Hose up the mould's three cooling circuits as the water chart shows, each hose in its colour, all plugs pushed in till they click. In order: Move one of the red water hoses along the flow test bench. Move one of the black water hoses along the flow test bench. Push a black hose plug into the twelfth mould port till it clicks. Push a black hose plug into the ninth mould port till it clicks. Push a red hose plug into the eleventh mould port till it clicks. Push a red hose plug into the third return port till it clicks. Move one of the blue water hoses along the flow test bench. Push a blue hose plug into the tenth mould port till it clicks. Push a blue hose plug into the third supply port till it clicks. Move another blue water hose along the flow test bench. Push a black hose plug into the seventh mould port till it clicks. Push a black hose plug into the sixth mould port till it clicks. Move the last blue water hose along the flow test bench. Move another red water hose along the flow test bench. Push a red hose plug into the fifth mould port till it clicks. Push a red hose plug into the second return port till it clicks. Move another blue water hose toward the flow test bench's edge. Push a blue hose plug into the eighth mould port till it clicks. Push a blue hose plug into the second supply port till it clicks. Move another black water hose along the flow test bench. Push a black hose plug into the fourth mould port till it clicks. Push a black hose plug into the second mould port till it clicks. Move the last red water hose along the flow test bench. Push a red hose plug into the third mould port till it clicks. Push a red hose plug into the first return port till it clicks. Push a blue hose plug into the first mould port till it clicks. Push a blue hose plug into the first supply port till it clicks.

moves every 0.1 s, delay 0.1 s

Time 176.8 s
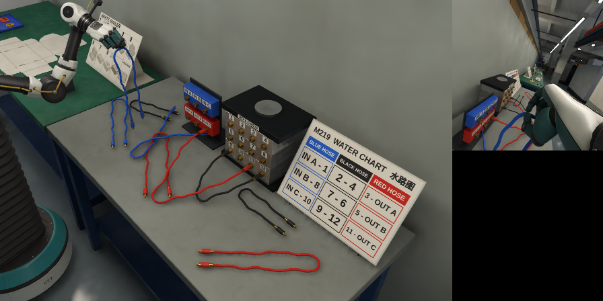C540 R403686629557582500565455438000t517540607i518556609m507545563r489543556l478542551e328727618

R485498525498477500500
R485497525499477500500
R485498527499476500500
R485498528499476500500
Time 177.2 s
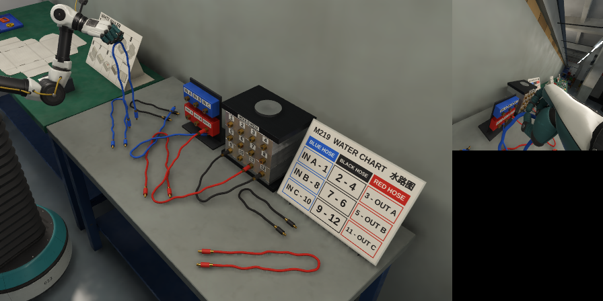C540 R397686640554582517581454464000t517540607i518556609m507545563r489543556l478542551e326730618

R484497529499477499500
R483497530499478499500
R483498531499479499500
R484498531499483500500
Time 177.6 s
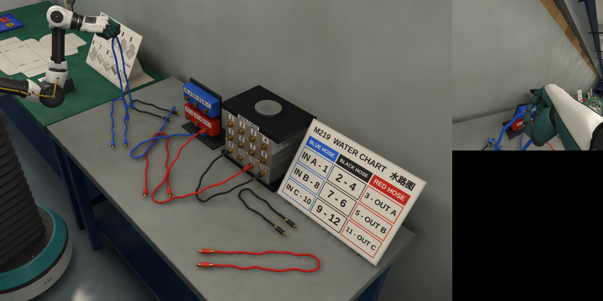C540 R391686653547583532588453494000t517540607i518556609m507545563r489543556l478542551e325731619

R485498529500487500500t503520486
R489498518500493500500
hold
R498497499
